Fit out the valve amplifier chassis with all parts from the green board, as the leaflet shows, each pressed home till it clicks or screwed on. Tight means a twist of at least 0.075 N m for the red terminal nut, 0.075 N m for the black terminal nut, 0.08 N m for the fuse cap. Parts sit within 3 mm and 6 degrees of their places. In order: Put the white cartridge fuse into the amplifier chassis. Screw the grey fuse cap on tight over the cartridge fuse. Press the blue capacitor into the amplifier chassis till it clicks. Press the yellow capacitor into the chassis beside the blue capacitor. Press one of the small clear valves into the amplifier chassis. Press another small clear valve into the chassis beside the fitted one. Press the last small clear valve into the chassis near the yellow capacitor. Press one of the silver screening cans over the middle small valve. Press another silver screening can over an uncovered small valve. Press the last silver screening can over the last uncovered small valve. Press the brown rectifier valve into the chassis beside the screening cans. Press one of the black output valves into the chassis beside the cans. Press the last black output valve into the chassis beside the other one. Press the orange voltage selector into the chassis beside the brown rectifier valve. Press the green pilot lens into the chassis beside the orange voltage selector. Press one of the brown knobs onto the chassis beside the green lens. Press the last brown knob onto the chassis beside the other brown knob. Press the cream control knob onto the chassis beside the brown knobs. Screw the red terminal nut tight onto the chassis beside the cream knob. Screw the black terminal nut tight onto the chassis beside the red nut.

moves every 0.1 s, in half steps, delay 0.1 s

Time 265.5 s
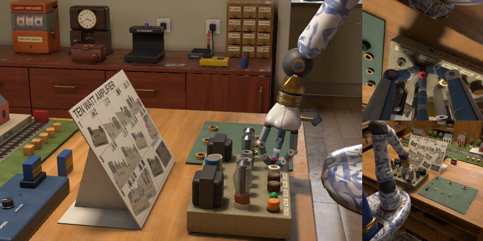C517 R558630586483599500462493408014t500485645i514508646m487508647e618503582

R501498498480608501500e503500485
R501500496480608501500
R501500496480608501500
R501500496479608499500
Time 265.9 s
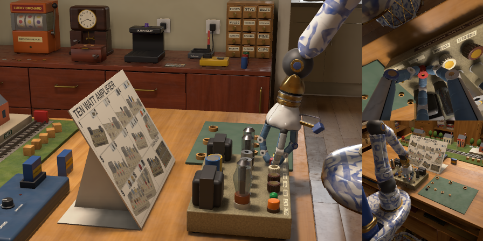C517 R558630586483598500404483476014t500485645i513509646m487508647e618504578

R501500496479606499500t500510496m516489490e504506472
R499500496480608501500
R499500496482608500500
R499500496482608500500
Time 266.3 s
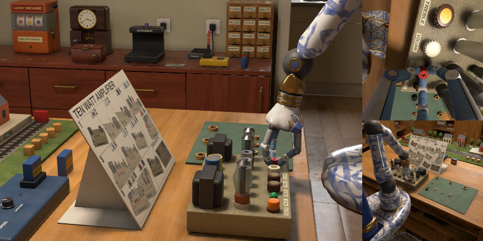C517 R559630586483599500412485546014t500486645i513510646m487508647e619505573

R499500496480608501500t500509496i486490491m515488490
R497500497480608501500
R497500497480608501500e498522437
R495500497480610501500i482494490m512486491
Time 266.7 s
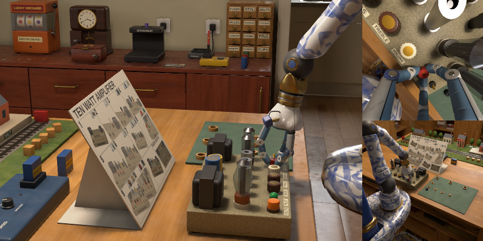C517 R559630585483599500474496596014t500486645i516507647m489509646e619507563

R496498499482608500500
R496498499482608500500i480498490m509483492
R498498499482600500500i480502491m508481491
R500498500488562501500i480506492m507478491
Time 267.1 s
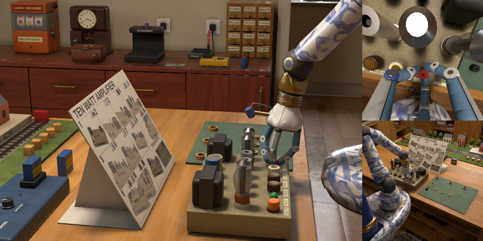C517 R558630585483599500560511579015t500486645i517500645m493514645e617516546

R500500500502492500500i480508492m505476491
Rt501511494i483506493
hold
Rt501512494i486501494m507477491
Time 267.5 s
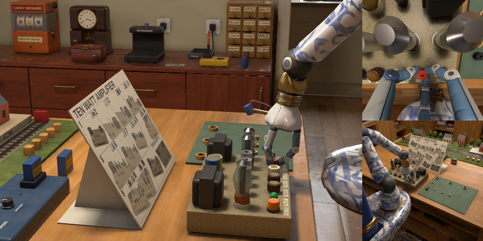C517 R558630586483599500564511576014t500484646i512507645m491513645e617516546

hold
R503500495498500500500
R503500495498508500500
R503500493496518499500
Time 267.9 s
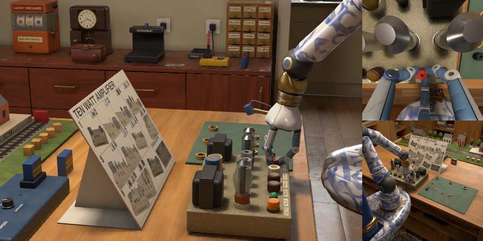C517 R558630586483598500566512574014t500484646i512507645m491513645e617516546

R504500491494524499500
R504500491494526501500
R504500491496518501500t501512494i484502493
hold
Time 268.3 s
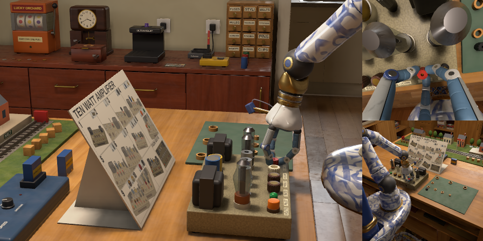C517 R558630585482598500577514562015t500485646i514506645m494514645e617517544

R503500493
hold
R500500498500500500500
hold
hold
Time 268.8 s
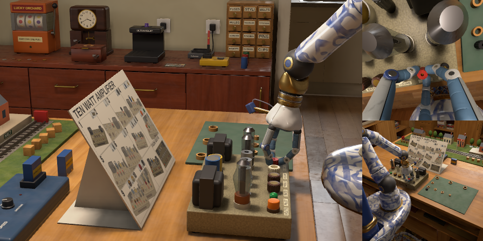C517 R558630586482598500578514561014t500485646i514506645m494514645e617517543

hold
R500500500500500500500t501512494i482503493m503477492
Rt501512494
Rt501512494i483503493
Rt501512494i490497495
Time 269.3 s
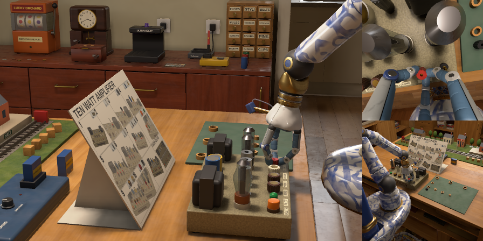C517 R558630586482598500578514561014t500484646i506512644m493513645e617517543

Rt501513493i494494496
Rt501507497i497497498m505491496
Rt500501500i499500500m500499500
Rt500499500i500501500m499500500
Rt500499500i501501500m498500500
R500500498t500498500m497500500
Rt500497500i502501500m497500500
Ri503501500m496500500
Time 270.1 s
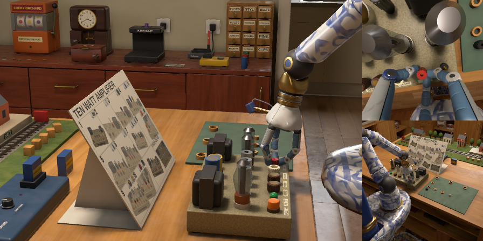C517 R558630586482598500578514561019t500481646i509514644m492516645e617517543

hold
Ri501501500m497499500
Rm499500500
R502496500500498500500i503498501m496499501
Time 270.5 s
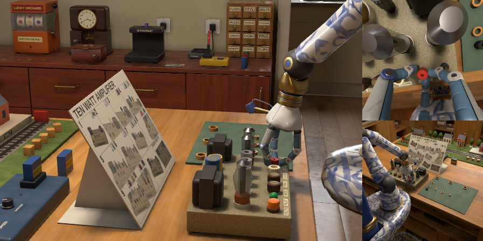C517 R558630586482598500578514561023t500479646i511515644m488515645e617517543

R505490495500494500500t500499500i506497502m495498501
R504488493500486500500i506497502m495497501
R503488495502474500500i504499501m496498501
R502490500508454500500i503498501
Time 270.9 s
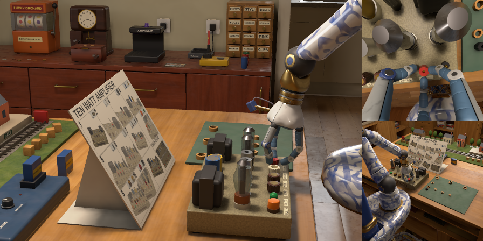C517 R559628584482598499571514569027t500478646i517513646m483512646e620516545

R502492500515426501500i502498500
R500494500516406500500
R500496502518398500500
R500498502519398502500m499499500
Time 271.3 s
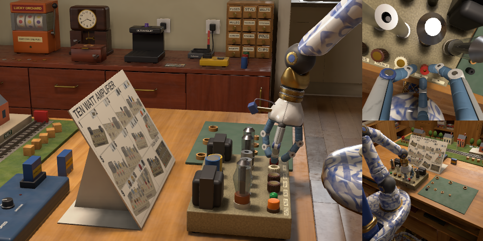C517 R559626585483599499514503599028t500478646i519511646m482512646e622509556

R502498500519398502500
R500498500519398502500
R498500500519400502500
R500500500519398502500
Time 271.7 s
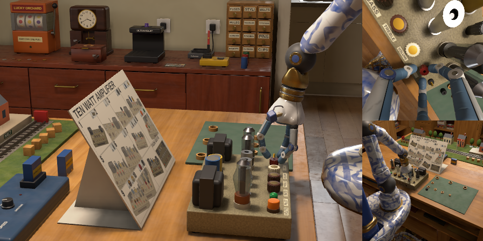C517 R559626585482598499441490580028t500478646i519511646m481511646e623505570

R500500500516398500500
R500500500518398500500
R498498500519400502500
R500498500519400502500
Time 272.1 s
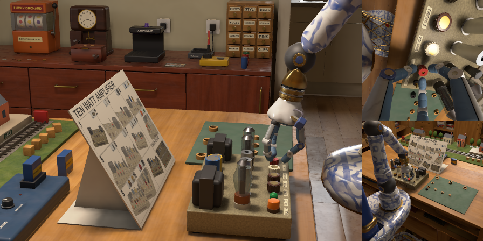C517 R559626584482598499403483514028t500478646i519511646m481511646e623503581

R500500500519398502500
R500500500519398502500
R500500500518400500500
R500500500518400500500
